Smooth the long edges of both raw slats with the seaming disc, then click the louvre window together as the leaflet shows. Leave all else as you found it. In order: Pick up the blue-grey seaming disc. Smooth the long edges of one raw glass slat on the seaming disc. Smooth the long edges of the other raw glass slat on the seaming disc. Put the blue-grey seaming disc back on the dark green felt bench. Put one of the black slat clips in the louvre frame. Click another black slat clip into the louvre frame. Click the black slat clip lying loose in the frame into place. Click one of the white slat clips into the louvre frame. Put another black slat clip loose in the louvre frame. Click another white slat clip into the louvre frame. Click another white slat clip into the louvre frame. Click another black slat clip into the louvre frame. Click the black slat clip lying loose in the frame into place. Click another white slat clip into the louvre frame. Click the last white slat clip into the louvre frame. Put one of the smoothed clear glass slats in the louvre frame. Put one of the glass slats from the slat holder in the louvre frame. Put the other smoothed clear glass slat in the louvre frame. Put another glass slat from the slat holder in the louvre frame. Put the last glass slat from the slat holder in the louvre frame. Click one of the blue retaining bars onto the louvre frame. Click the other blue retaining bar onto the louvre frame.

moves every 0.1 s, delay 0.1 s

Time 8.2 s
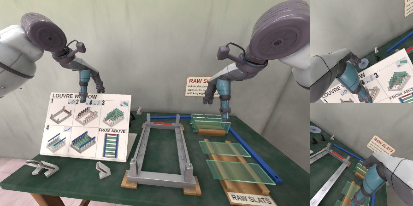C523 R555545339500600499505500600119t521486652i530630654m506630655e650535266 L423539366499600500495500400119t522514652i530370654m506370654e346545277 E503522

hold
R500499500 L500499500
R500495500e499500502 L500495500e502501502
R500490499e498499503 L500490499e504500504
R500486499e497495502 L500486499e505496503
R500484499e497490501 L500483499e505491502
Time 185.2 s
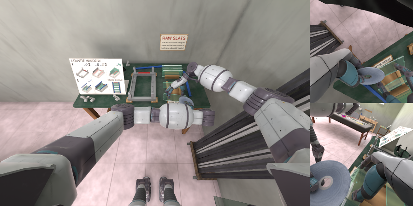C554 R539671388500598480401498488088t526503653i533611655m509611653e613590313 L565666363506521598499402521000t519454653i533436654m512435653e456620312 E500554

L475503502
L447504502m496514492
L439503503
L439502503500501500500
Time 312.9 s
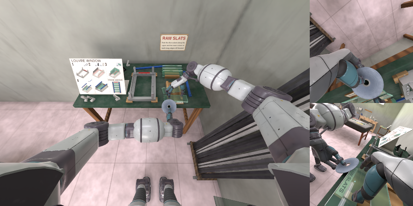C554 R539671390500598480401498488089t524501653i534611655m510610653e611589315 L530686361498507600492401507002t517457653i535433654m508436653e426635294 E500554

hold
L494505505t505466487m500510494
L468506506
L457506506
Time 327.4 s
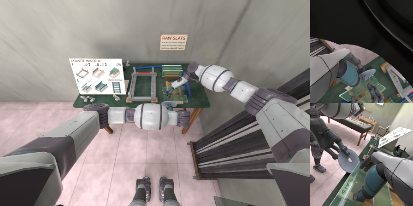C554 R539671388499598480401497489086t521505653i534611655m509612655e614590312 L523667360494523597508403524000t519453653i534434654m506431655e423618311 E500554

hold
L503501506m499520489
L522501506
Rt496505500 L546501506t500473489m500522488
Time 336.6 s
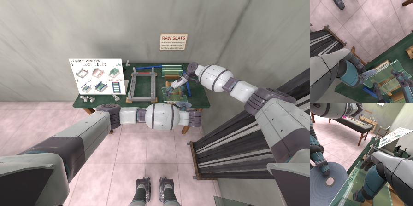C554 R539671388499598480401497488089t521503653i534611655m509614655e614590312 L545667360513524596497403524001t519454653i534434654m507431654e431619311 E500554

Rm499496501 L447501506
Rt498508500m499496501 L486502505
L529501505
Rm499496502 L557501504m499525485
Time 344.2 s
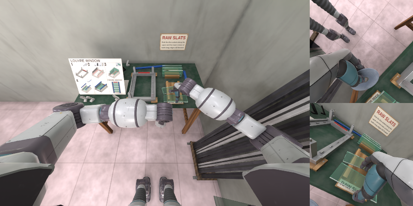C555 R539667384501600500501500600089t521503653i534612655m509613654e624616279 L510663338524557579517418554000t520453653i534433655m508435653e396611305 E500554

hold
R500509501499500501500t500503500i500499500m500498500
R500517501499499501500t500506500i500496500m500495500
R500520500t500506500
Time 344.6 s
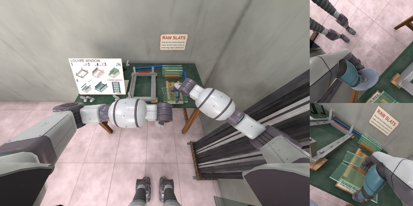C555 R539670384500600499501501600085t521506653i534611655m509611654e623617278 L510663339524557579517418554000t520453653i534433655m508435653e396611305 E500554

R500516500t500506500i500496500m500495500
R500510500t500505500i500496500m500495500
R500505499t500505500i500496500m500495500 Lt500483494i498508497
Rt500499500i500495500m501495500
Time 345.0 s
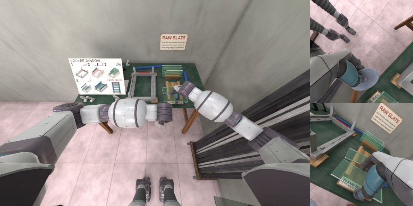C555 R539674384500600499500501600074t521511653i534605655m509605655e623619277 L510663339524557579517418554000t520453653i534434655m508435653e396611305 E500554

Ri500495500m501500500
Rt500504500i500499500m500499500
Rt501514500i500497500m500496499
Rt501523499i499494500m499491499
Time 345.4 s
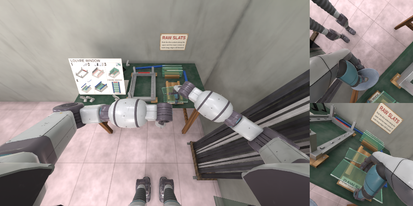C555 R539674384500600499500501600072t521512653i534604655m509604654e623619277 L510663338524557578517418554000t520453653i534434655m509435653e396611305 E500554

Rt501523498i499491499m500490498
Rt501522497i499489499m500488498
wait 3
R500500500
R501499501
hold
hold
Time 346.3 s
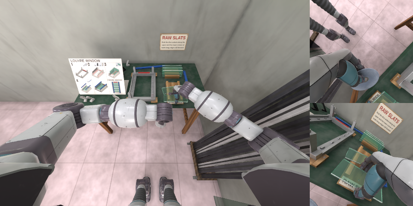C555 R540674384500600500500500600070t522513653i533603655m509603654e623618277 L510663338524557578517418555000t520453653i534434655m509435653e396611305 E500554

hold
R499491499
R499483499500497500500
R500485500500481500500
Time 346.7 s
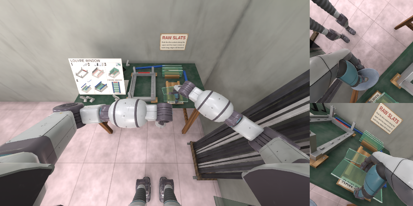C555 R539671384500600500499500600070t522513653i533603655m509603654e623617278 L510663338524557578517418554000t520453653i534434655m509435653e396611305 E500554

R500494500500464500500 Li498508496m499513493
R502499500500457500500
R501499500500458501500
R501499501499460502500
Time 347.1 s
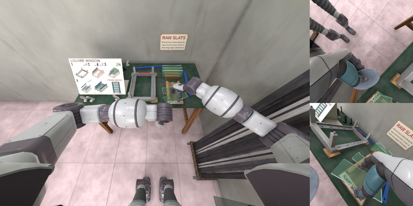C555 R539670384501600500448501585070t522514653i533603655m509603654e632606280 L510663338524557579517418554000t520453653i534435654m510435653e396611305 E500554

R500499501499462502500e510465521
R500499501499464501500e506463526
R501499501500465501500e500470526
R500500500499463501500
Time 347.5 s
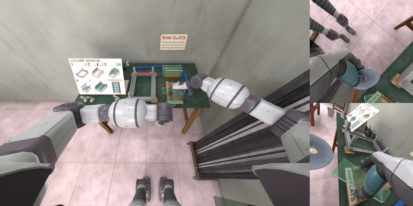C555 R540670384501600500412501548070t522514653i533603655m509603654e634593290 L510663339524557579517418554000t520453653i534435654m510435653e396611305 E500554

R500499500499462501500
R499498501499461501500
R500500501499456501500
R499501500499450500500e462499538
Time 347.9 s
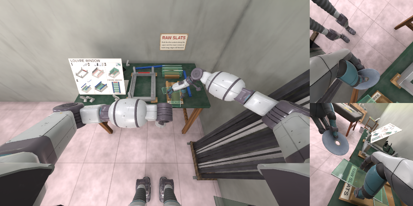C555 R540670384500600501400500503070t522514653i533603655m509603654e628593296 L510663338524557579517418554000t520453653i534435654m510435653e396611305 E500554

R498499500499446500500
R498498501499444499500
R499499500499444499500e450489541
R499499500499444498500 Lt499482494i498506498m497514492
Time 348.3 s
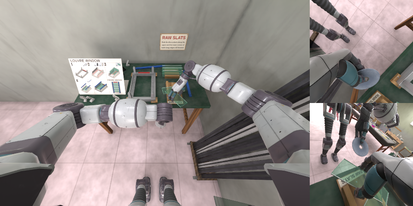C555 R540670384498600501433499426070t522514653i533603655m509603654e608592314 L510663338524557579517418555000t520453653i534435654m510435653e396611305 E500554

R499499500500444498500
R499500499500445498500e462486526
R500503498500461498500 Li499508497m502510495
R499507497500481498500
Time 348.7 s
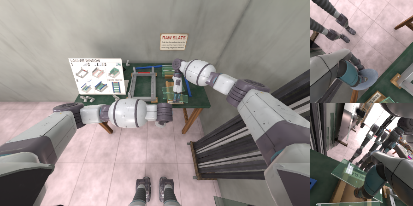C555 R540670384498600500492500400070t522514653i533603655m509603654e596588322 L510663338524557579517418555000t518454653i533434654m505436653e397611305 E500554

R500512496 L500500499
R501511498t500519499i500491500m499490499 Li498506498m499513492
R500505500500500499500t500508500i500496500m500496500
R499502500t500499500i499500500m501500500 Li498505498m497514491
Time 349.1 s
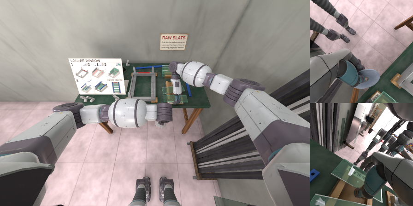C555 R539674384499600500501500400070t521513653i534603655m509603655e592588323 L510663339524557579517418554000t519454653i534435654m510435654e396611305 E500554

Ri500501500m500501500
Ri500501500
Rt501500500i500501500m500501500 Li499507497m500511494
Rt500498500i500503500m500502500
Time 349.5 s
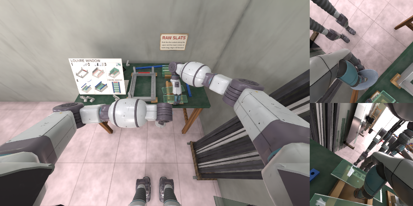C555 R539674384500600500501500400074t522511653i534605655m509605655e592589324 L510663339524557578517418555000t518454653i534434654m507436653e396611305 E500554

Rt500494500i500506500m500506500
Rt500491500i500507500m500507500
Rt500495500i500504500m500504500 Li498505498
hold
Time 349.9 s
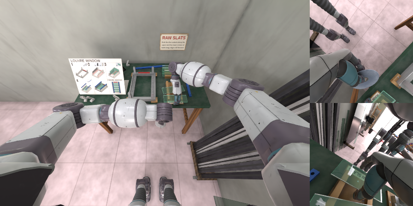C555 R539674384500600500501500400088t522504653i534612655m509612655e592589324 L510663339524557578517418555000t518454653i534435654m508435653e396611305 E500554

hold
hold
R500492500
R500482500500501500500
R500482500500516500500e514495497
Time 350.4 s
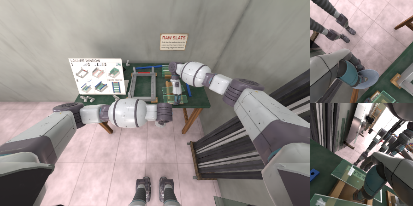C555 R539674383500600500501500400088t522504653i534612655m509612655e592588324 L510663338524557578517418555000t518454653i534435654m508435653e396611305 E500554

R501492499500536500500e522503489
R502501499499549500500e530511480
R502500501500552501500
R501500501500552502500
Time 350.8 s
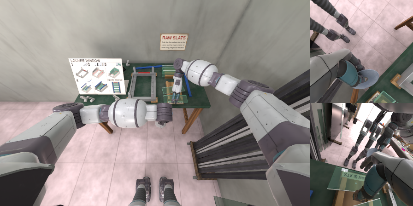C555 R539669383501600500453501412088t522504653i534612655m509612655e604590317 L510663338524557578517418555000t518454653i534435654m508435653e396611305 E500554

R501500500500552502500e544510465
R501500499500552501500 Lt502482494i499506498
R501499500500551501500
R501500504495536502500
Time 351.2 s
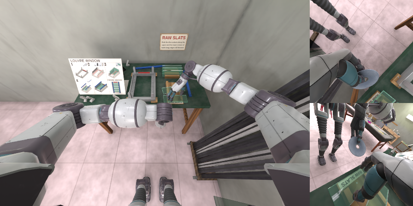C555 R539669383502600499406502465088t522504653i534612655m509612655e620593304 L510663338524557578517418555000t518454653i534435654m508435653e396611305 E500554

R501500510489516502500
R499502514485503502500e475500521
R498505514486500502500e471499524
R499510508490500501500
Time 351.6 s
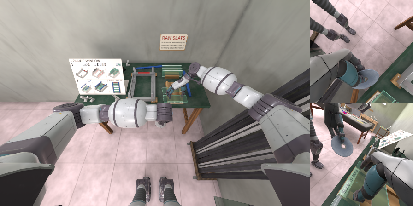C555 R539668386499599486401498488088t522504653i534612655m509612655e617594307 L510663338524557579517418554000t518454653i534435654m508435653e396611305 E500554

R500514503
R501518499
R502525497t498501500
R502527498
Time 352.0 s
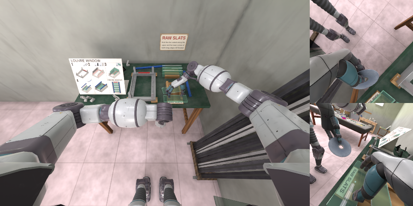C554 R539671390499598478401497488088t523503653i534612655m510611654e610594313 L510663339524557579517418554000t518454653i534435654m508435653e396611306 E500554

R503527498m499501501
Rt497503501
R501504504499500500500t496505501i500499500m498501502 L501502504
Rt495506501
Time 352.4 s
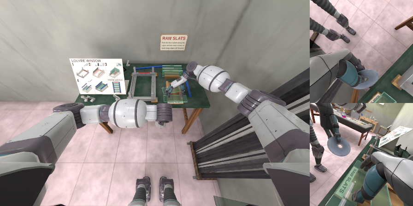C554 R539671390501598479401498488089t524502653i534612655m510611653e610594313 L510664339524557578517418555000t518454653i534435654m508435653e397612306 E500554

R501504504m497501503 L501498505500500500500
hold
Rt497502500 Lt502481493
R500507499500500500500t498501500i500501500
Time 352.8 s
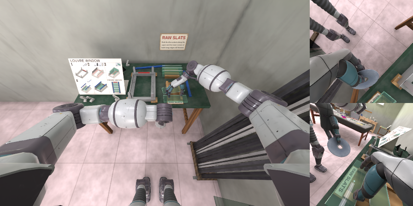C555 R539670389500598479401497488085t521506654i534611655m509612655e610594311 L510663338524558578517418555000t518454653i534435654m508435653e396611305 E500554

R501513499t499500500
R502519497499500500500m499501501
R503525496
R504530495498500501500t499500500
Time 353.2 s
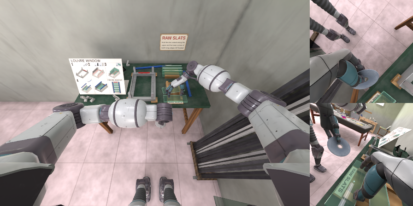C555 R539671391499598479401497488086t520506653i534612655m508611655e609595312 L510663339524557578517418555000t519454653i534435654m508435653e396611306 E500554

R504531495t499500500
Rm500502501
R502503504499500500500 L501501505
Rt500501500
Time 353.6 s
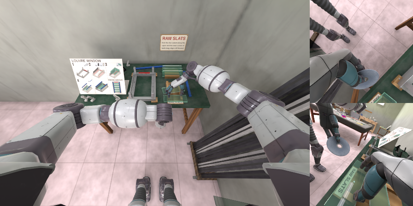C554 R539671391500598481401498488087t520505653i534612655m508611654e610595313 L510664339524558578517418555000t519454653i534435654m508435653e397612306 E500554

Rt501500500m500502502
hold
Rt501499500 Lt503481493m499510494
R500502496499500500500m499499500
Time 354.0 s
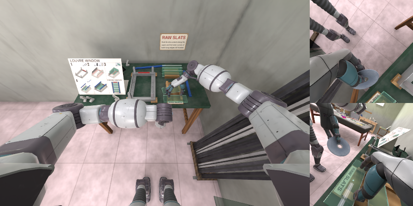C555 R539670390499598480401496488087t521505653i534612655m509613655e609595311 L510663338524557578517418555000t519454653i534435654m508435653e396611304 E500554

R501500493498500500500
R502503493497500500500 L501502500m500510495
R502509495m501499499
R500516497
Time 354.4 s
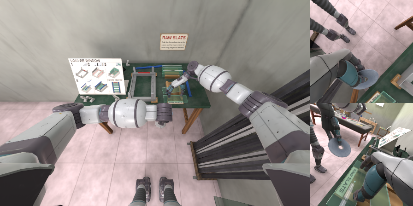C555 R539670388499597477401496488087t521505653i534612655m508612655e610595310 L510663338524557578517418555000t519454653i534435654m507435653e396611305 E500554

R500522497e493505499
R501525497
hold
hold
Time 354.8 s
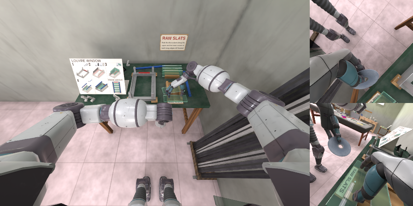C554 R539672391500598479401498488089t522502653i534612655m510610653e609595314 L510664340524557579517418555000t519453653i534435654m508435653e397611307 E500554

Rt499503501m499503502
R504524497t498504501m498503503
Rt498504501 L508500508499499499500
Rt498504501m498503503 L521501517498497497500
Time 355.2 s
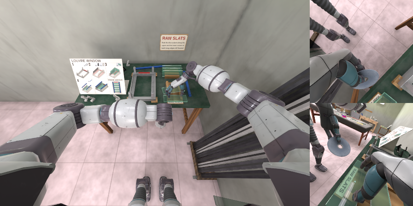C554 R539671391501598479401498487088t522502653i534612655m510610653e609595313 L511665339524558578517418555000t519453653i534435654m508435653e397612306 E500554

Rt498505501 L532502524497496495500
Rm498504503 L536503527497496494500
Rm498504503 L533504524497496495500
Rt498505500m498504503 L528504521498497495500
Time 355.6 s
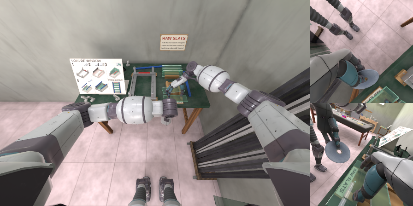C554 R539671391500598479401498487088t522503653i534612655m510611654e609595313 L521666346524559577510419558000t519453653i534435654m508435653e405613309 E500554

Rm498504503 L519508518498498496500
L509514515
Rt497505500 L502514511
Lt503482494i498507497m500510495
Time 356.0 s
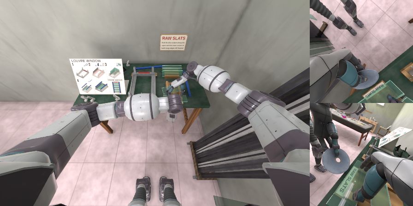C554 R539671391499598479401497487087t522504653i534612655m510612654e610595313 L529670353524560576503421561000t519453653i534435654m508435653e412616310 E500554

R500503503500500500500i500499500 L500502503
Rt497505501m497504503 L501500502499500500500
Rt499502501
Rt501498500m498502501
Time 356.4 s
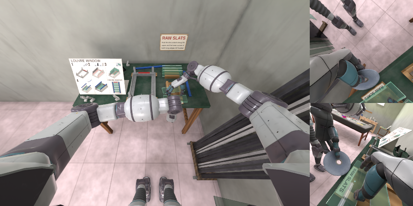C555 R539670389499598480401496487084t519508654i534611655m508614656e610595310 L529670352524560576503421561000t519453653i534435654m509435653e412615309 E500554

R500505499t502497500m499500500
Rm500506499 Lm499510495
Rt501504500i500497500m501501498 L500504502500500500500t503487496i498504498m499507497
Rt501511500i500494500m501497498 L500506505t503489497i499503499m499506498
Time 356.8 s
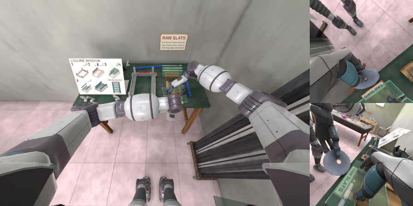C555 R539670390499598480401496487087t521506654i534611655m507616656e610595311 L529670352524560576503421561000t519453653i534435654m509435653e412615309 E500554

Rt501517500i500492501m501492499 L502505504501500500500t502491497i499502499m499505498
R499504499499500500500t500495500i500503500m501496500 L506504503t502493498m500504498
Rt499488499 L507505503t502494498i499502499m500503498
Rt499484499 Lm500503499
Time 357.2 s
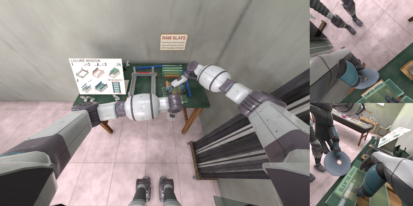C555 R539671390499598480401497487077t522513654i534608655m509611655e610595312 L530670354524559577503420560000t519454653i534434654m509434654e414615310 E500554

R501504500t500492499 Lt502495499
Rt500497500 Lm500503499
Rt500501500 L500503501m500504499
Rt500503500 Lt501488496i499505498m499507496
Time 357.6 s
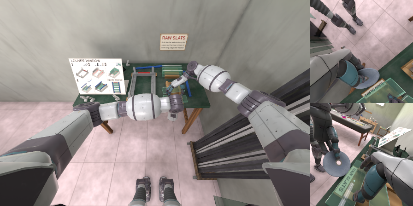C555 R539671390499598479401496487090t521501653i534611655m509612655e610595311 L531670354524559577504420560000t520454653i533434654m509434654e414615310 E500554

L500503501t502480493i498509497m499511495
L500499494498500501500t502478492m499511494
Rt500502500 L500494483496500501500
L501489475495500501500i498509496
